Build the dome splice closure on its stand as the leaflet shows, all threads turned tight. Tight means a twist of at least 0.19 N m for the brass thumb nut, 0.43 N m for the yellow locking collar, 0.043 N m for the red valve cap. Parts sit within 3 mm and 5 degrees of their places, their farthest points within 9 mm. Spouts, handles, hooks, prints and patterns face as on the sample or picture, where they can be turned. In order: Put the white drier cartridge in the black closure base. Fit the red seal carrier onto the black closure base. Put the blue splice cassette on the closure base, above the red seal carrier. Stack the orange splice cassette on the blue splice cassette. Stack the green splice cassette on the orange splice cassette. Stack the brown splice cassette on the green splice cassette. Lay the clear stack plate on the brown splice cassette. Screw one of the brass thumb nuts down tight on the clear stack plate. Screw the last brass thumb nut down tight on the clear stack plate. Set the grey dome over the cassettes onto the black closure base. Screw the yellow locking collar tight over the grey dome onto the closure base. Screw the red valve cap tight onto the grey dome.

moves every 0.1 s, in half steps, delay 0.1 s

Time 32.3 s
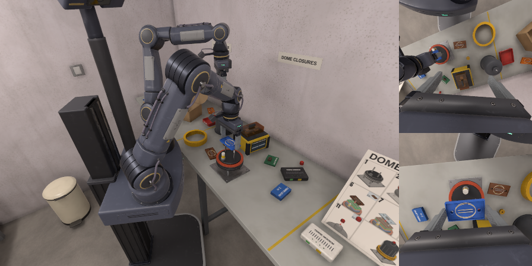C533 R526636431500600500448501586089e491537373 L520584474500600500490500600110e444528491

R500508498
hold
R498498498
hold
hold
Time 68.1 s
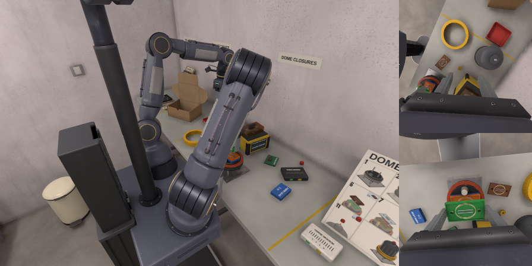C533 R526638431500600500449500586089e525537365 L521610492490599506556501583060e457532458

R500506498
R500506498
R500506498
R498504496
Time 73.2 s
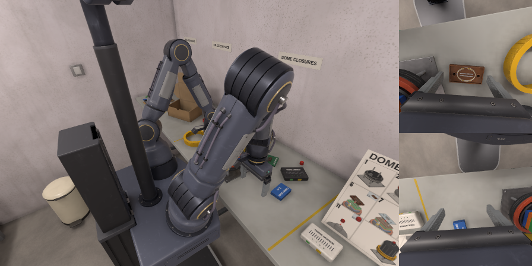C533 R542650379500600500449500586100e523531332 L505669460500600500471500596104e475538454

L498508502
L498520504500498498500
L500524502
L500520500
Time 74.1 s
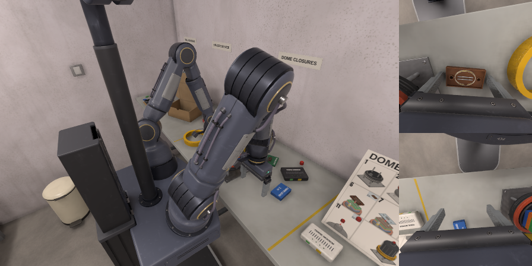C533 R542650379500600500449500586100e523531332 L505674461500600500470500595104e479541455

L498500500500500500460
L498498500
L498498500500500500460
L498498498500500500490
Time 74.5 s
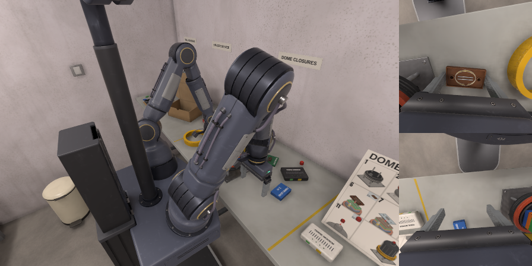C533 R542650379500600500449500586100e523531332 L505674461500600500470500595090e479541455

L498500498500500500490
L500500498500500500490
hold
L498498500
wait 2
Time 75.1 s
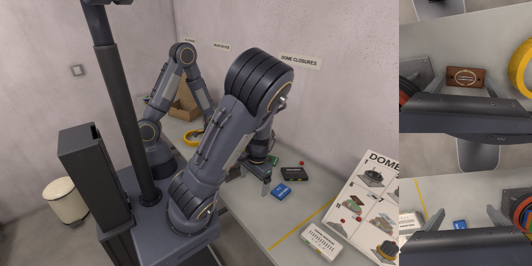C533 R542650379500600500449500586100e523531332 L505674461500600500470500595089e479541455

hold
L500482498
L500462498
L500432496502496500500
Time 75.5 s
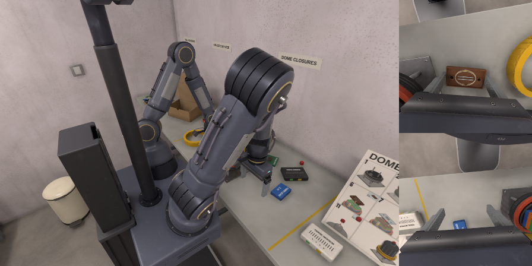C533 R542650380500600500449500586100e523531332 L505671461500600500470500595089e478540455

L501408492502492500500
L506390481500488500500
L515386470500486500500
L524396459500486500500
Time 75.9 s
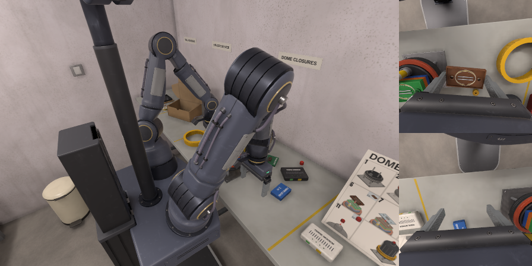C533 R542650379500600500449500586100e523531332 L506651458501600500463500593089e462531450

L533410449500486500500
L548432433500486500500
L557460422500486500500
L560482416500488500500e548502457
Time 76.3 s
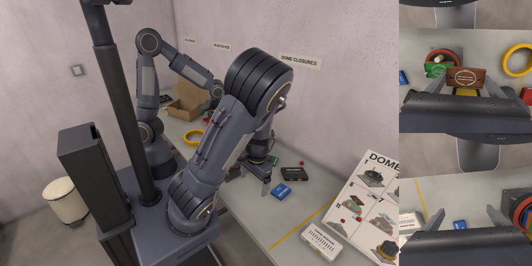C533 R542650380500600500449500586100e523531332 L515634446501600501454500589089e452527444

L554498420500492500500e552506455
L537516444
L517528472498498500500
R496498500 L505526489
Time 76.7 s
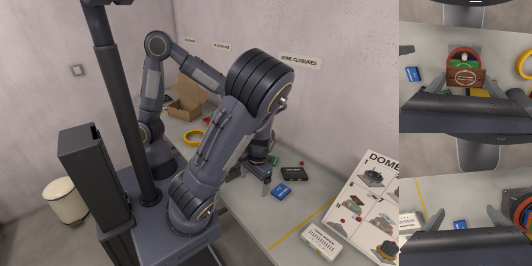C533 R542650379500600500449500586100e523532332 L525635431500600501449499586089e462528435

L500520498
L498510500
hold
hold
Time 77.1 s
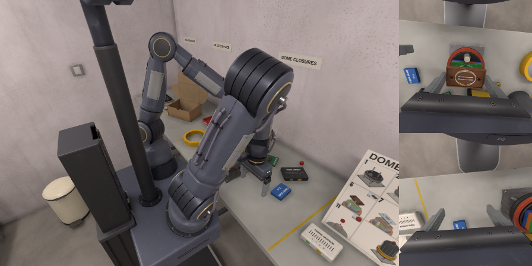C533 R542650379500600500449500586100e523531332 L526638431500600500449500586089e466529435

hold
hold
hold
L496498502
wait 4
L498502500
L498506500500500498500
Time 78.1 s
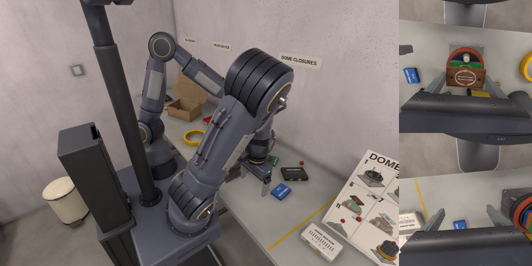C533 R542650379500600500449500586100e523531332 L526638431500600500449500586089e466529435

L498508500
L500508500
L500506498
L498506498
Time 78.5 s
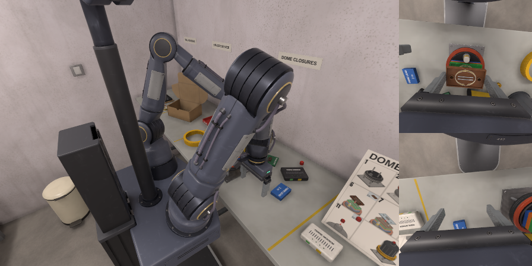C533 R542650379500600500449500586100e523531332 L526640431501600500449500586089e467530435

hold
hold
L498498500
hold
L498502500
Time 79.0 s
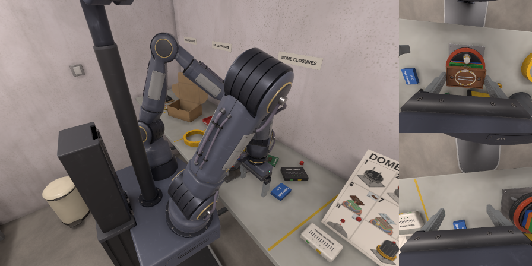C533 R542650379500600500449500586100e523531332 L526641431501600500449500586089e467530434

L498516500
L498530500500498500500
L498528500
L498516500
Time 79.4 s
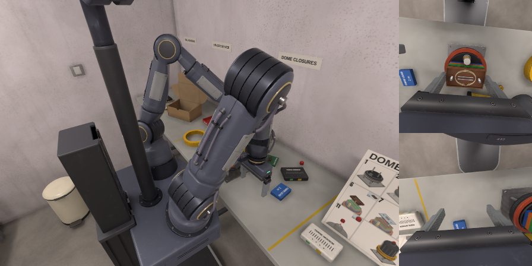C533 R542650379500600500449500586100e523531332 L526645431500600500448500585089e470531434

hold
hold
hold
L498498500
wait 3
L498500500500500500511
hold
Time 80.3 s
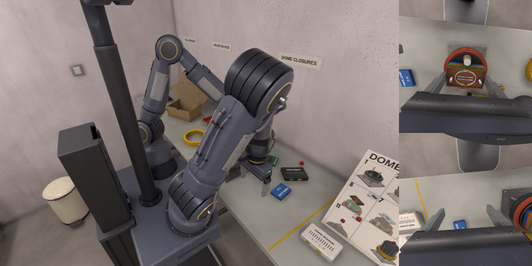C533 R542650379500600500449500586100e523531332 L526646431501600500448500585089e471531434

hold
hold
hold
hold
R498494500 L498490498
